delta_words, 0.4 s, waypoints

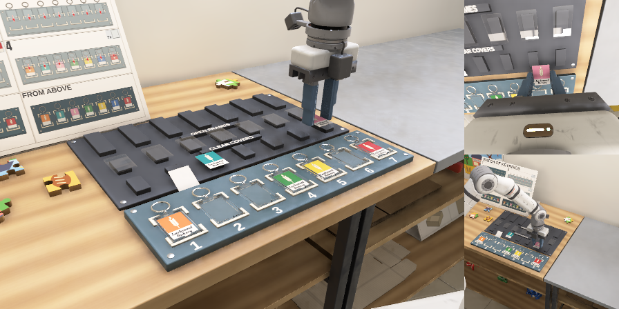R 154 277 667, 0 100 0, 81 0 58, 34. Camera 317, 1 47 88, 100 -2 0

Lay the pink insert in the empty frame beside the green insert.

R left 80 near 136 tipright 1 close 1
